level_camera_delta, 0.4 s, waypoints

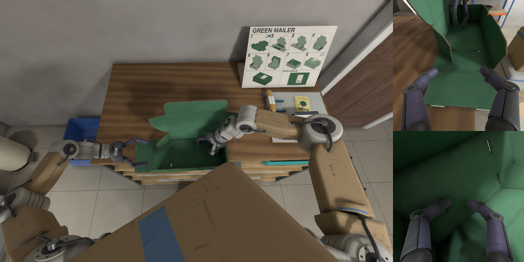R 33 784 278, -47 88 -3, -79 -40 46, 31, tips 0 -22 145, 0 25 146. L -232 770 251, 87 47 13, 15 -2 -99, 85, tips 0 51 146, 0 -50 147. Base. Camera 810, 0 91 42, 100 0 0

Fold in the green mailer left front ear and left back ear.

R501514499501500501524t500475505i500500500 L512502434502482495501t500500500i500500500 B500500500
